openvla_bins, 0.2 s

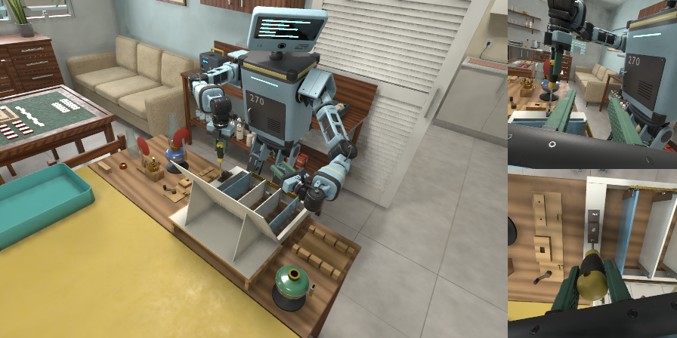R -149 -89 1255, -7 80 59, 93 27 -25, 32. L 102 -11 1142, -57 -58 58, 81 -28 51, 46. Base. Camera 942, 7 -80 -59

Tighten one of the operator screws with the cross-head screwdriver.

128 131 130 128 131 130 0 128 128 128 128 128 128 107 128 128 128
